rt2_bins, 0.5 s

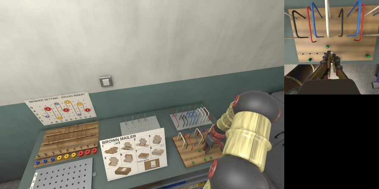R 379 -397 954, 0 1 -100, 0 -100 -1, 4. Base. Camera 58 164 1898, 72 -19 -67, -25 -97 0

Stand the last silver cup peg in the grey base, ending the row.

0 128 127 152 128 128 128 255 128 128 128
